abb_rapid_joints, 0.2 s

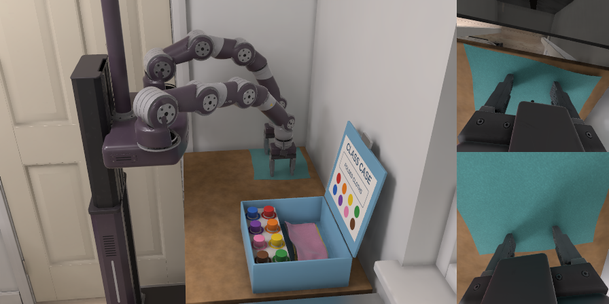R joints -33 94 -7 49 -1 45 -56, 508 105 13, 0 -1 -100, 100 -1 0, 68. L joints 11 68 24 61 0 27 79, 515 279 13, 0 0 -100, 100 0 0, 68. Torso joints 880. Base. Camera 155 -1471 1009, 8 87 -49, 100 -10 -1
T_ROB_R: MoveAbsJ [-33.4,94.0,-7.2,48.6,-0.6,44.5,-55.9], vmax, fine, tool0;
T_ROB_R: g_MoveTo 68.4;
T_ROB_L: MoveAbsJ [11.1,68.1,23.8,60.5,-0.1,27.3,78.8], vmax, fine, tool0;
T_ROB_L: g_MoveTo 68.0;
Set_torso [879.9];
Set_base [0.0,0.0,0.0];

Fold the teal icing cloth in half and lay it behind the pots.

T_ROB_R: MoveAbsJ [-33.4,94.5,-7.3,48.0,-0.6,44.7,-55.9], vmax, fine, tool0;
T_ROB_R: g_MoveTo 68.3;
T_ROB_L: MoveAbsJ [11.1,68.6,23.8,60.2,-0.1,27.1,78.7], vmax, fine, tool0;
Set_base [0.0,-0.1,0.0];
